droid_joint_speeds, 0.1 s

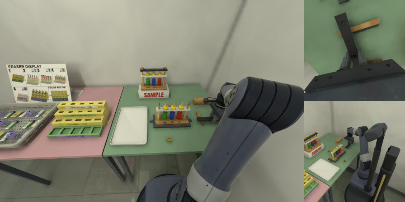R joints 34 28 82 0 70 -125, 433 -253 27, 0 0 -100, 100 0 0, 23. Torso joints 304. Base. Camera 26 150 539, 76 -3 -65, -3 -100 0

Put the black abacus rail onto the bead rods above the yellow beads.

[-0.24, -0.11, -0.27, 0.00, 0.38, 0.24, 0.84, 0.000, 0.000, 0.000, 0.00]
